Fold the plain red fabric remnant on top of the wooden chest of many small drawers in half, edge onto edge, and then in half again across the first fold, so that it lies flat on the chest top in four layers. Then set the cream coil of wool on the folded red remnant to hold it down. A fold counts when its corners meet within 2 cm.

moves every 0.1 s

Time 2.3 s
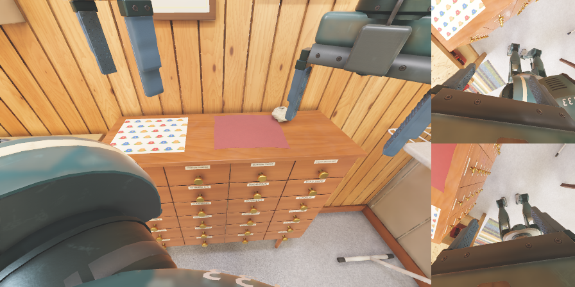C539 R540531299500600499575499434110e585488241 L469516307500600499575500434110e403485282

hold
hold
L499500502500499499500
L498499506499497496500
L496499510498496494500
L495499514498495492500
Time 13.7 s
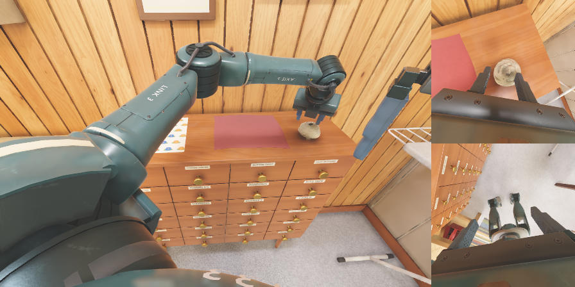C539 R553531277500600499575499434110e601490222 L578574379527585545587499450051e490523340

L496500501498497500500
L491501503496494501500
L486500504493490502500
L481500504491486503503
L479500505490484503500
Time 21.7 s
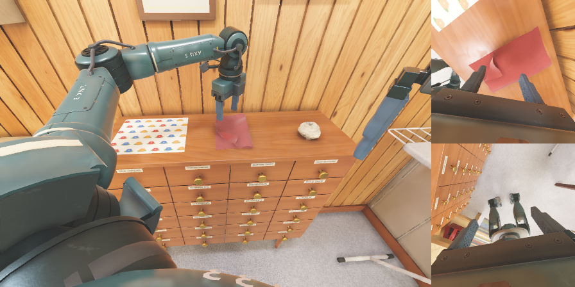C539 R553531277500600499575499434110e601490222 L508569380498600509562494579070e441523345

L504499502498482498500
L504500502498482498504
L504499503498481499500
L504499502498481499504
L504499502498481499500
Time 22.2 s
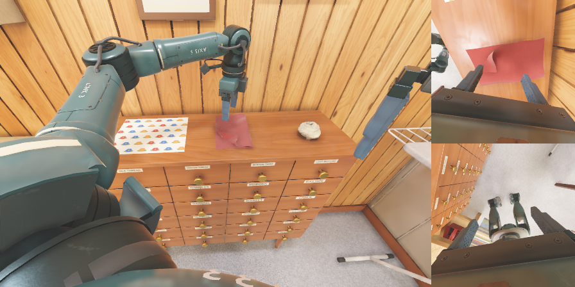C539 R553531277500600499575499434110e601490222 L510569381498600505535496594080e445523345

L504500502498482498500
L504499503498483498500
L504499502498485499504
L503499502499487499500
L503500502499489499500
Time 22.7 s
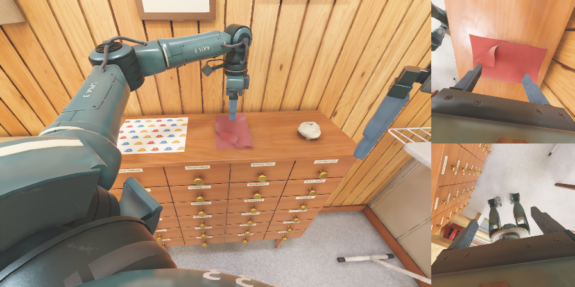C539 R553531277500600499575499434110e601490222 L512568382500600501502499600085e447523346

hold
L501500500500498500500
hold
hold
L501503498500496500494
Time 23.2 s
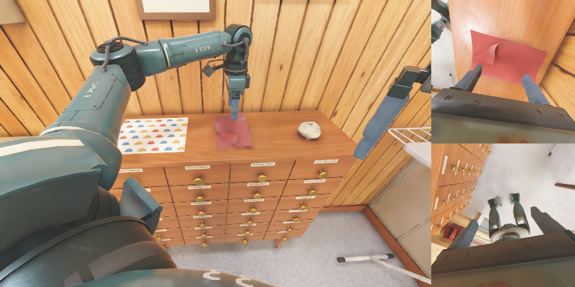C539 R553531277500600499575499434110e601490222 L513568383500600500496500600085e448523346

L503506497500490500484
L504509495500485500500
L505510494500483500483
L505510494500482500500e501499500
L505510494500481500487
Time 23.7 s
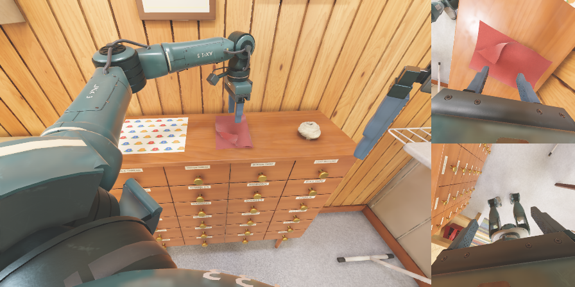C539 R553531277500600499575499434110e601490222 L515573380500600500471500596058e448524346

L505510494500481500500
L505511494500481499487
L505511494500481499500
L504512494500481500492
L504515494500484500500
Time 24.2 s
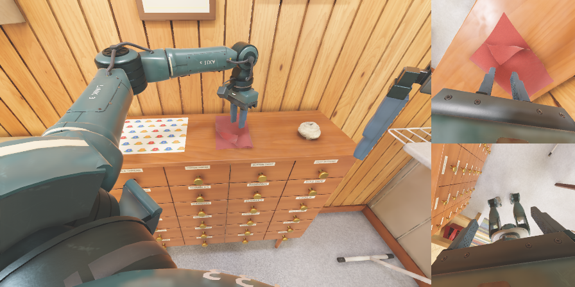C539 R553531277500600499575499434110e601490222 L517578377500600500440500580030e449525346

L503519494500487500500
L499522495
L496521495500497500500
L492514492
L488506489
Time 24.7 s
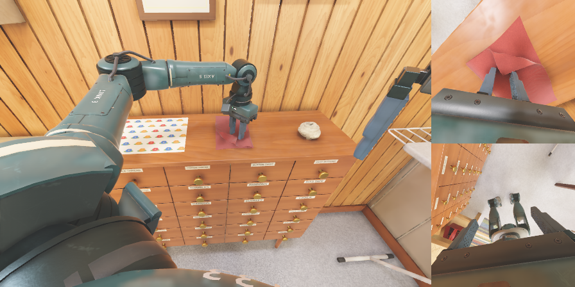C539 R553531277500600499575499434110e601490222 L517588375500600500430499572030e447528347

L485501486
L484500484
L483499484
L483499484
L483500484
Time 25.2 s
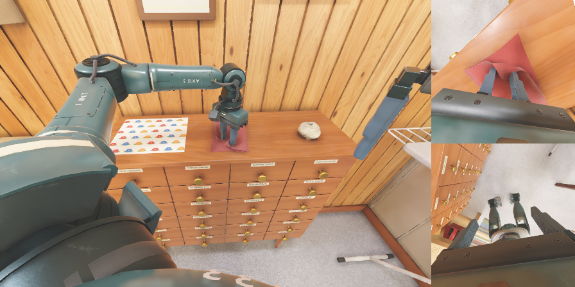C539 R553531277500600499575499434110e601490222 L508588366500600501430499572030e436529344

L484498484e480497493
L486489487499500500500
L489479491499501500507
L496474500500506500500
L502474509500511500512
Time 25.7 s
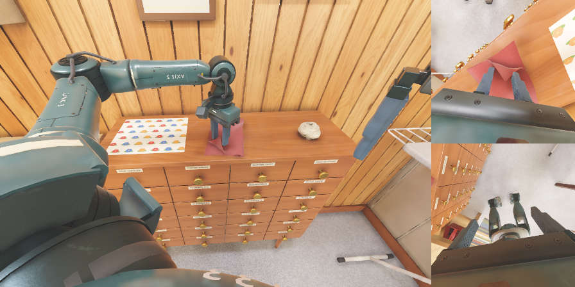C539 R553531277500600499575499434110e601490222 L502581361500600500433500574037e429528342

L507480516500516501500
L509487519500518501513
L509491521500519500500
L509492521500519500512
L509491521500519500500
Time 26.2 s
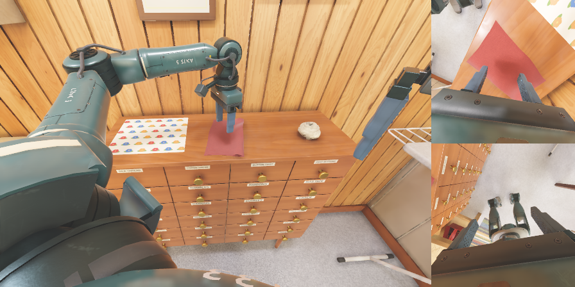C539 R553531277500600499575499434110e601490222 L506574370500600500459500591068e436525344

L510491521500519501512
L509491521500519500500
L509492520500519500507
L507493517501516500500
L506495512501511500500
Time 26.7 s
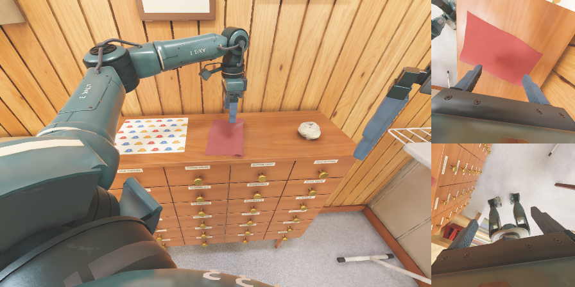C539 R553531277500600499575499434110e601490222 L510569381500600500491500600084e445523346

L503497507500506500500
hold
hold
hold
L496512494501502500500
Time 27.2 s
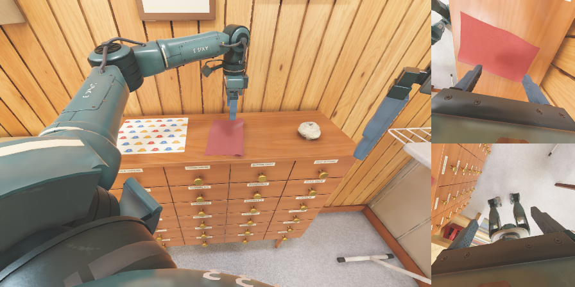C539 R553531277500600499575499434110e601490222 L511568382500600500497500600084e447523346

L492524488501504500500
L487534483500506500500e479509497
L487537481499507500500
L489533483499506500500
L493525489500504500500
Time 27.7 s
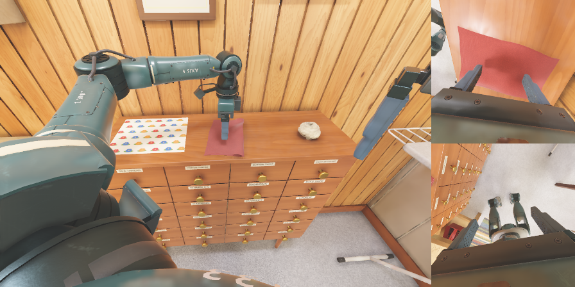C539 R553531277500600499575499434110e601490222 L506583375500600500506500600084e437528345

L497518495
L499514498
L500508500
hold
hold
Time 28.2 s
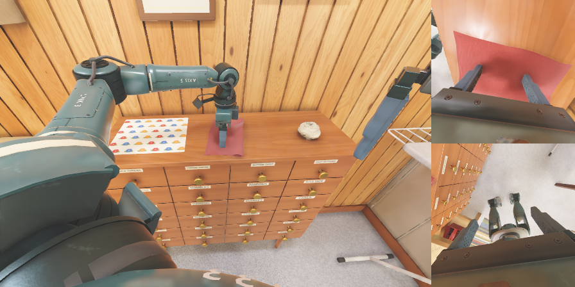C539 R553531277500600499575499434110e601490222 L505590373500600500508500600084e436530345

hold
L506502495500497500500
L512502489501495500500
L517502484501493500500
L518502483501492500500
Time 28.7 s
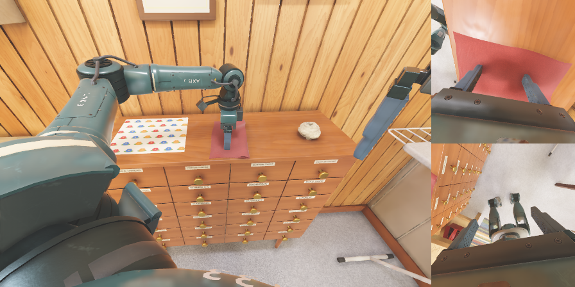C539 R553531277500600499575499434110e601490222 L509590370500600500502500600084e438530345

L517502484500493500500
L516502485500494500500
L513502488500494500500
L510502491501496500500
hold
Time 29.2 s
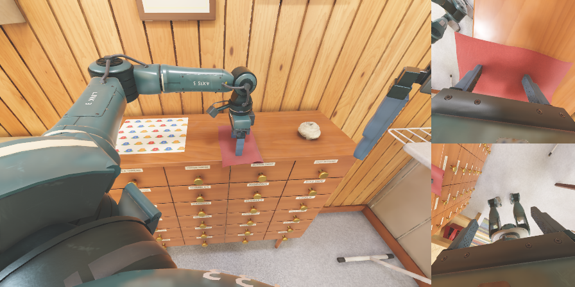C539 R553531277500600499575499434110e601490222 L516590363500600500492500600084e443530346

hold
L501502500
L501502500500499500500
hold
hold
L500497500501500500500
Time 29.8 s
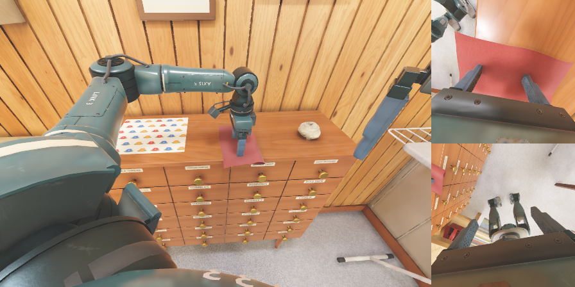C539 R553531277500600499575499434110e601490222 L516590362500600499491501600084e444530346

L500491499501500500497
L501483496504500500500
L501480491508500500500
L500486484513500501500
L500494479516500501500e499488498
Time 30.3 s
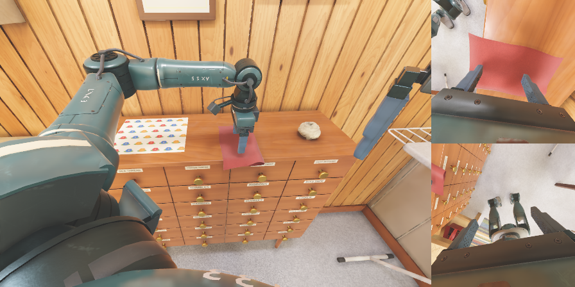C539 R553531277500600499575499434110e601490222 L517583359499599510491490599081e442527346

L500498476518501502500e505489499
L501498476518501502496
L501499476518500501500
L500499476518500501500
L500500476518500501500
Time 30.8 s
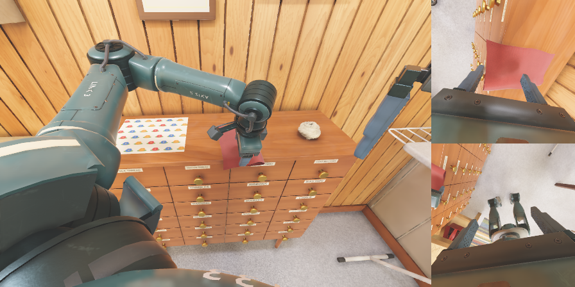C539 R553531277500600499575499434110e601490222 L517582346497590543492457590077e448522346

L500502479517500502500
L500511485516500502500
L500519490515500501497
L500521494513500501500
L500518496510500500500
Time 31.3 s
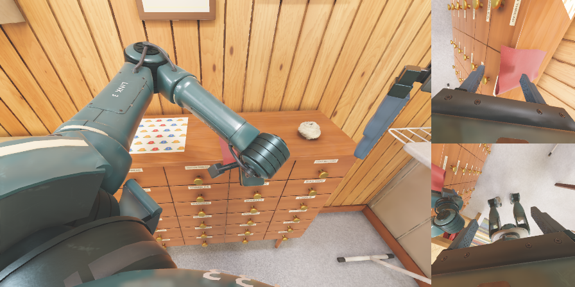C539 R553531277500600499575499434110e601490222 L517588339495574567494433574074e464524347

L500511498
L500504499502500500500
hold
hold
L499504510
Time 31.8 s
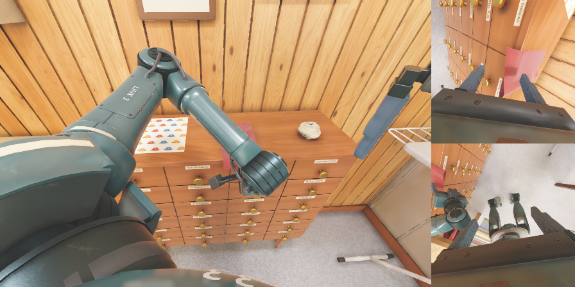C539 R553531277500600499575499434110e601490222 L517591339495570571494429570074e468526347

L497508519
L496508523
L497503522
L499495516
L500489509
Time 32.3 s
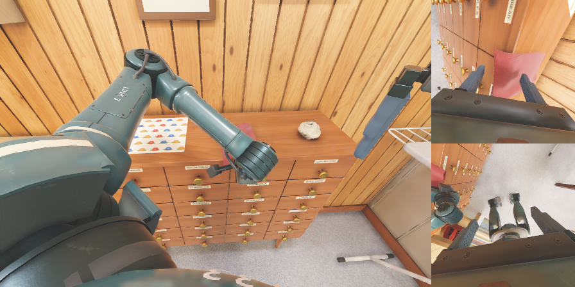C539 R553531277500600499575499434110e601490222 L515593348494571571494429570074e460526347

L500485502e494489499
L500482500500500500491
L500481499
L500483499500500501484
L500491498
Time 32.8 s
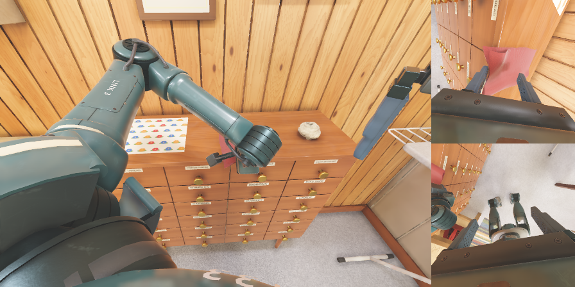C539 R553531277500600499575499434110e601490222 L515584349494571570494429571057e457521346

L500498497500500500482
L500503497
L500504497500500500482
L500504496
L501503496500500500482
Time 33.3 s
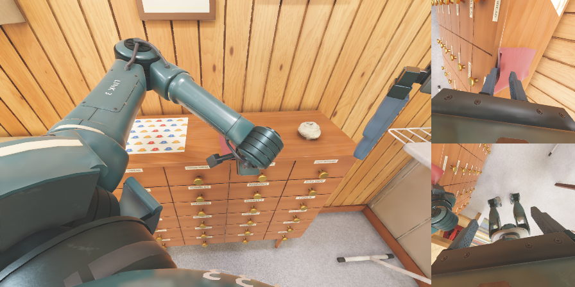C539 R553531277500600499575499434110e601490222 L515584347494571570495429571026e459521347

L501504497
L500504497500500500483
L500504497
L500503497
L500501499499500500500
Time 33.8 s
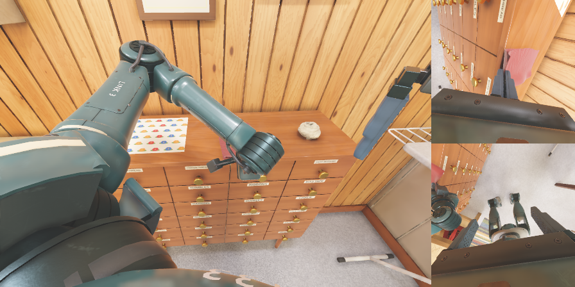C539 R553531277500600499575499434110e601490222 L516586346494571570495429571002e460522347

L500499500498500500500
L500497501498500500500
L500497501498500499500
L500497502498500499500
L500498502497500500500
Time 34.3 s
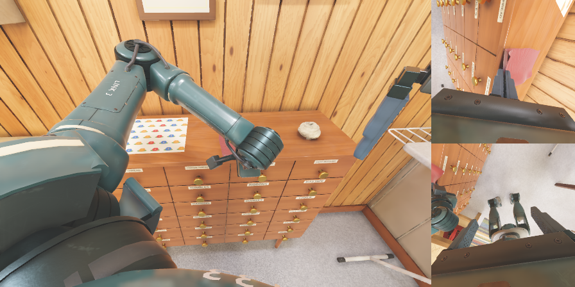C539 R553531277500600499575499434110e601490222 L516585346495573568494432573002e458522347

L500499501
hold
hold
hold
L500497502496500500500
L500494504492500499500
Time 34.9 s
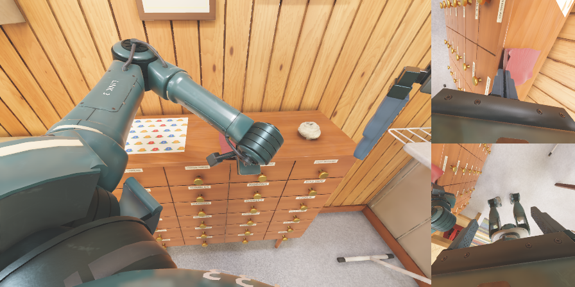C539 R553531277500600499575499434110e601490222 L516585346495576565494435575002e456522347

L499492506490500499500
L499492506489500499500
L500492506488500499500
L500492506487500499500
L499492506488500499500
